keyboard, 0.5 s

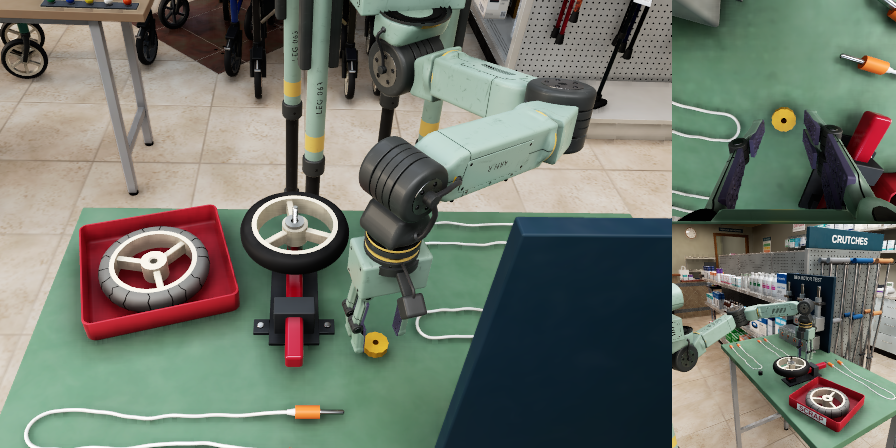R 89 622 478, 0 100 0, -96 0 -28, 49. Camera 670, 4 68 73, 100 -6 0

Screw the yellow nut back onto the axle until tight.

> f9
